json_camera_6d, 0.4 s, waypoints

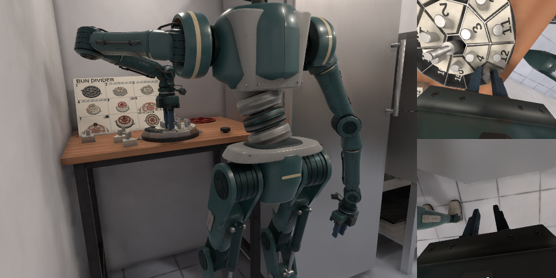R 564 408 1210, -7 90 43, 90 -13 41, 30. L -159 -55 1138, 4 97 22, 57 15 -80, 23. Base. Camera 1131, -4 -97 -22
{"right": {"position": [0.564, 0.408, 1.210], "rotation": [-0.425, -0.415, 0.805, 0.903, -0.129, 0.410], "gripper": 0.030}, "left": {"position": [-0.159, -0.055, 1.138], "rotation": [0.818, -0.161, 0.552, 0.574, 0.154, -0.805], "gripper": 0.023}, "base": [0.000, 0.000, 0.000]}

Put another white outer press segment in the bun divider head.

{"right": {"position": [0.564, 0.408, 1.210], "rotation": [-0.425, -0.415, 0.805, 0.903, -0.129, 0.410], "gripper": 0.030}, "left": {"position": [-0.173, -0.085, 1.136], "rotation": [0.818, -0.161, 0.552, 0.573, 0.155, -0.805], "gripper": 0.030}, "base": [0.000, 0.000, 0.000]}
